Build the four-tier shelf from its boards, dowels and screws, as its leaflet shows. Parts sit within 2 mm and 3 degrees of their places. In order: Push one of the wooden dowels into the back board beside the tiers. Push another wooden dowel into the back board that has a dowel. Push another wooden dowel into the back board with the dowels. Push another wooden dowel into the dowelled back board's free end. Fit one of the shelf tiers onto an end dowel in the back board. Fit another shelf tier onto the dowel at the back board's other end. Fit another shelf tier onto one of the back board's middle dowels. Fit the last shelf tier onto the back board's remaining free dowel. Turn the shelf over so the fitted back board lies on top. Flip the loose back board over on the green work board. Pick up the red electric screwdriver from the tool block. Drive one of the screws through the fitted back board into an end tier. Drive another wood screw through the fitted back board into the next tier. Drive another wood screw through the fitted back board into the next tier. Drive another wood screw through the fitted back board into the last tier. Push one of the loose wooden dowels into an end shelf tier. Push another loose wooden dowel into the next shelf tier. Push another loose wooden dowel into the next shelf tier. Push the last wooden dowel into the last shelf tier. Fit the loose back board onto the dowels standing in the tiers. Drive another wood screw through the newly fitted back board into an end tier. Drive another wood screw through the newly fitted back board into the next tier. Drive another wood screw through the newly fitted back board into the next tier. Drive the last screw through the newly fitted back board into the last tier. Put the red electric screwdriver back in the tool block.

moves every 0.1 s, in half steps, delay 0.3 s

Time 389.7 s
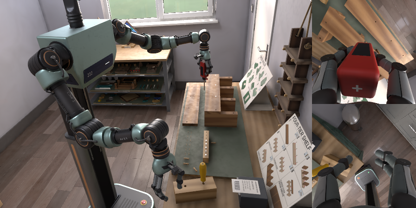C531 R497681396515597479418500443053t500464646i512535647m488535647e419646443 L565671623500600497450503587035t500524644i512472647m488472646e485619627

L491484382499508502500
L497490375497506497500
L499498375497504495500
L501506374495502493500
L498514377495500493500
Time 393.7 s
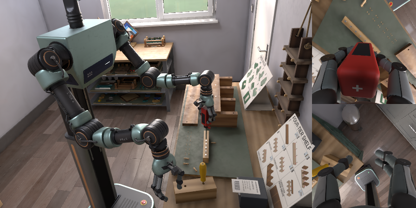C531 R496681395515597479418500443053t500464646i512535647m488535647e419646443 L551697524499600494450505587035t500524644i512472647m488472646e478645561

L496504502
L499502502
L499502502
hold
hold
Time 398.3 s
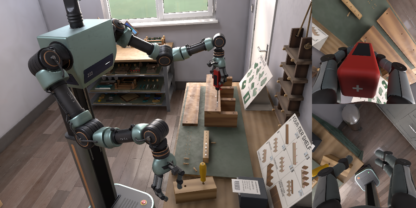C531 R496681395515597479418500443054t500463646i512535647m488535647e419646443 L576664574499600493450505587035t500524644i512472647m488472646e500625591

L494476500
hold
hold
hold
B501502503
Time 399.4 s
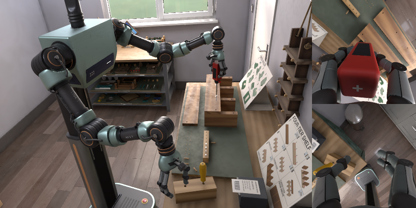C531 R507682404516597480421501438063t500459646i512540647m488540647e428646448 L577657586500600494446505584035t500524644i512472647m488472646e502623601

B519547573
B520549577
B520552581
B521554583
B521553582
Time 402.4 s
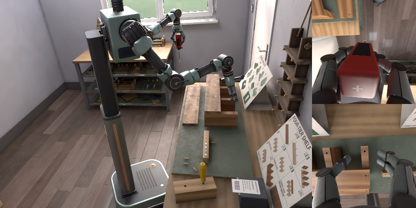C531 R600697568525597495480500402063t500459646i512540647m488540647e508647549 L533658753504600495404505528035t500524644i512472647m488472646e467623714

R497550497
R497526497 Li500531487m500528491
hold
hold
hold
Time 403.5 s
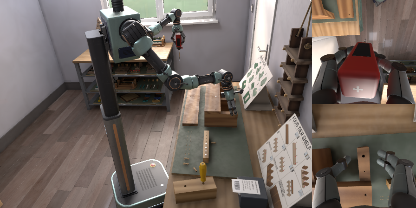C531 R600714568525597495480500402063t500459646i512540647m488540647e508648550 L533658753504600495404505528035t500524644i512472646m488472647e467623714

R498516499t500503500i500497500m500497500
R498532499500498500500t500505500i500495500m500495500
R497538500t500505500i500495500
R498532499t500505500i500495500m500495500
R498524499t500505500i500495500m500495500
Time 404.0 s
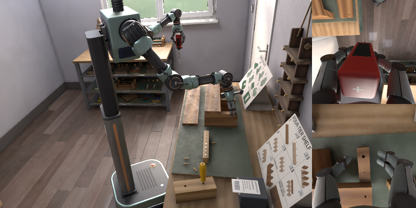C531 R600718568525597495481500402059t500462646i512538647m488538647e508647551 L533658753504600495404505528035t500524644i512472646m488472647e467623714

R497516497t500505500i500495500m500495500
R497508497t500505500i500495500m500494500
Rt500505500i500495500m500494500
Rt500506500i500495500m500494500
Rt500506500i500495500m500494500
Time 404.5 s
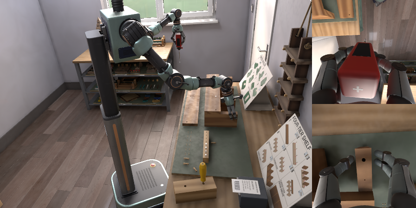C531 R600724568525597495481500402044t500469646i512531647m488530647e510646552 L533658753504600495404505528035t500524644i512472646m488472647e467623714

Rt500506500i500495500m500494500
Rt500506500i500495500m500494500
Rt500500499i500495500m500499500
Rt500502499i500499500m500497499
Rt500508497i500495498m500493497
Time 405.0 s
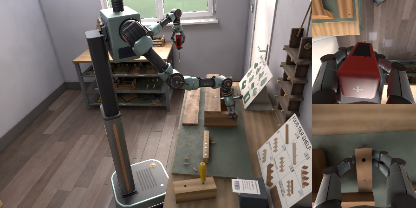C531 R600724568525597495481500402030t500476646i512523647m488523648e510646552 L533658753504600495404505528035t500524644i512472646m488472647e467623714

Rt500515495i500492497m500489496
Rt500518494i500489496m500487496
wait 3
R496496499
R496494499
hold
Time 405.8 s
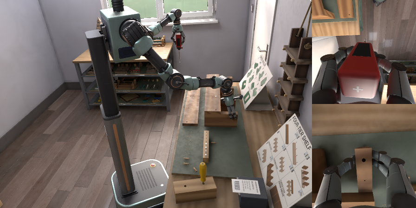C531 R600724568525597495481500402028t500477645i512522646m488522647e510646552 L533658753504600495404505528035t500524644i512472646m488472647e467623714

hold
R494494495
R494494492
hold
hold
hold
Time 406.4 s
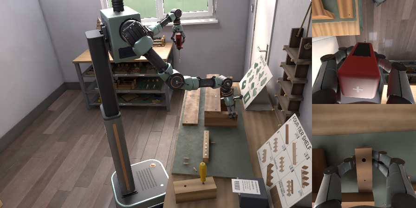C531 R599724568525597495481500402028t500477645i512522646m488522647e509647551 L533658753504600495404505528035t500524644i512472646m488472647e467623714

hold
Rt500508498i500494499m500494499
R497492497t500501500i500499500m500500501
Rt500499500i500502500m500501500
R497492497t500498499i500503499m500502499
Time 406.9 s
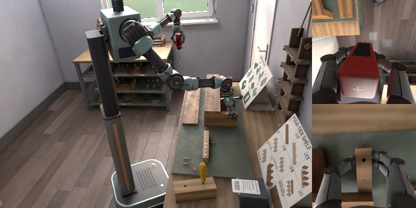C531 R599724567525597495481500402028t500477645i512522646m488522647e509647551 L533658753504600495404505528035t500524644i512472646m488472647e467623714

R497494497t500497499i500504499m500504499
R497492497t500492500i500507500m500508500
R497484497t500490500i500509500m500511500
R498474499m500508500
R498460499i500505500
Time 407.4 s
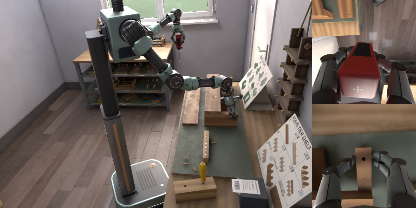C531 R599723567526597495481500402036t500473645i512526646m488525647e509647551 L533658753504600495404505528035t500524644i512472646m488472647e467623714

R497452497
R497454497
R497466497
R498482499
hold
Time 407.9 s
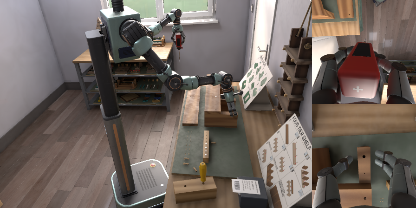C531 R599714567526597495481500402053t500464645i512534646m488534647e507648549 L533658753504600495404505528035t500524644i512472646m488472647e467623714

R498498499
hold
hold
hold
hold
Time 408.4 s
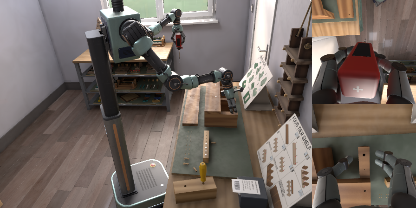C531 R599711567525597495481500402053t500464645i512535646m488535647e507648549 L533658753504600495404505528035t500524644i512472646m488472647e467623714

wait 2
B499497499
B495490494
B490478487
R498500490 B484467480
B480456474
B475448469
B473443466
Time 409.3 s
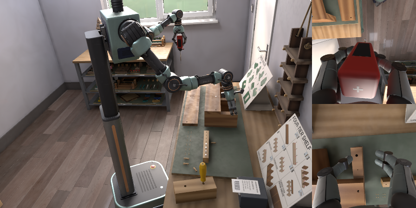C531 R597711555525597493478499402054t500464645i512535646m488535647e505648538 L537659743504600494405506531035t500525644i512472646m488472647e470623704

B471440464
B471439464
B472442466
B474446467
B476451470
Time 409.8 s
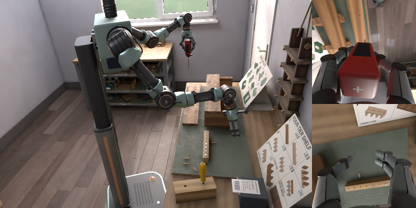C531 R586712501524597491466500406054t500464645i512535646m488535647e492648498 L549658695503600494410505543035t500525644i512472646m488472647e478623666

B481459475
B486470482
B492482488
B496492495
hold
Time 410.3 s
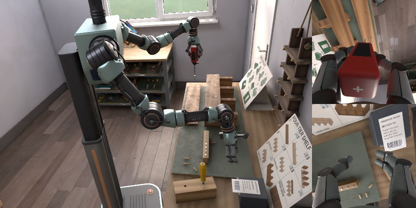C531 R572712460524597490457501410054t500464645i512535646m488535647e479648466 L554657656503600495414505551035t500525644i512472646m488472647e481623636

hold
hold
hold
hold
hold
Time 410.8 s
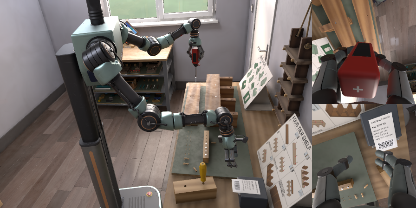C531 R571711459523597488457500410054t500464645i512535646m488535647e477648464 L555658655502600493415505552035t500525644i512472646m488472647e481623633

hold
hold
R499498502 L500498497
L506498478
L515500455498500499500
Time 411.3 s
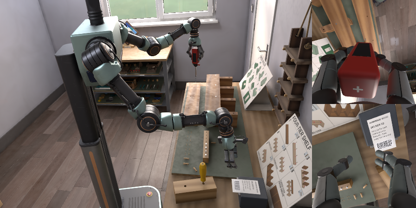C531 R571711457523597489457500410054t500464645i512535646m488535647e477648464 L555658654502600494415505552035t500525644i512472646m488472647e481623633

L526502424
L533502407497500497500
L535502395
L535502393497500497500
L532500390
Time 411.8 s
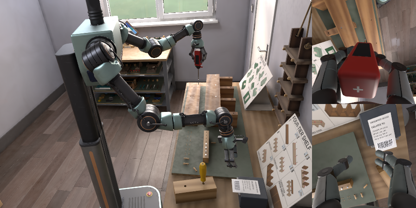C531 R571711458523597489457500410054t500464645i512535646m488535647e477648464 L560659641503600492415507552035t500525644i512472646m488472647e484625625

L530496389497500500500
L526494385
L523492388
L519488387502500501500
L517484385
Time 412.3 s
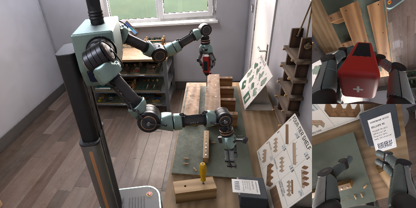C531 R571711457523597489457500410054t500464645i512535646m488535647e477648464 L569660613504599490415508552035t500525644i512472646m488472647e491627607

L514486386502500501500
L512490389503500500500
L508504409503500500500
L502522436503500500500
L499534467
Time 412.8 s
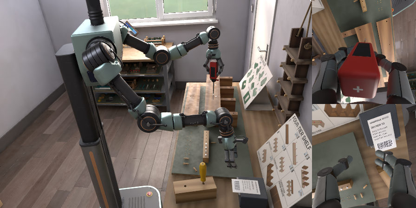C531 R571712457523597489457500410054t500464645i512535646m488535647e477648464 L574658583502600492415506552035t500525644i512472646m488472647e496624587

L498534490
L497520503
hold
hold
hold
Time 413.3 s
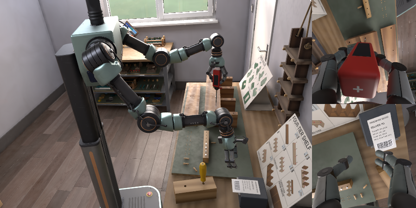C531 R571712457523597489457500410054t500464645i512535646m488535647e477648464 L575666574502600494415505552035t500525644i512472646m488472647e495624581

hold
hold
L495496503
hold
hold
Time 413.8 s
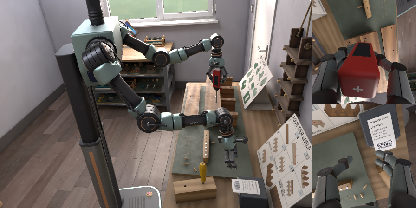C531 R571712457523597489457500410054t500464645i512535646m488535647e477648464 L575666574502600494415505552035t500525644i512472646m488472647e495624581

hold
L497496500
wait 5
L494496498501500498500
L494496492504500498500
L494498489504500498500
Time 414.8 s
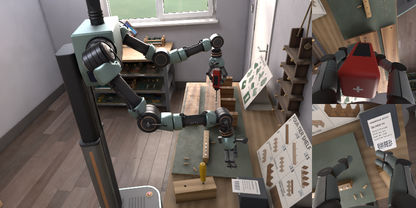C531 R571712457523597489457500410054t500464645i512535646m488535647e477648464 L575666575502600494415505552035t500525644i512472646m488472647e495624581

L495502493
L496506499501500498500
L496506502
L496506502
L496504502
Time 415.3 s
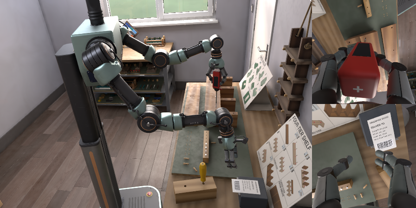C531 R571712457523597489457500410054t500464645i512535646m488535647e477648464 L574667573504600496415505552035t500525644i512472646m488472647e494625579

L496506502
L497506500
L497506500
L497504500
L494508500
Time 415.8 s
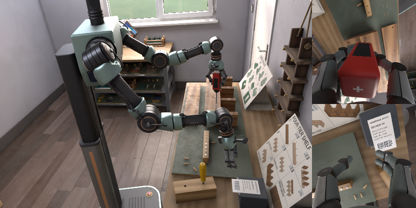C531 R571712457523597489457500410054t500464645i512535646m488535647e477648464 L574670573504600496415505552035t500525644i512472646m488472647e493626580

L494512500
L499496502
L499496502
hold
hold
